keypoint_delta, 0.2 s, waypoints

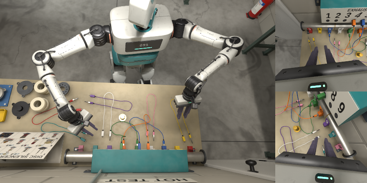R -171 1032 92, 35 90 -25, -57 -1 -82, 29. L 344 933 174, 7 90 -42, -99 0 -16, 29. Base. Camera 1214, 9 94 32, 100 -9 0

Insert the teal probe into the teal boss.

R454526494501500517515500510 L500500500 B500500500
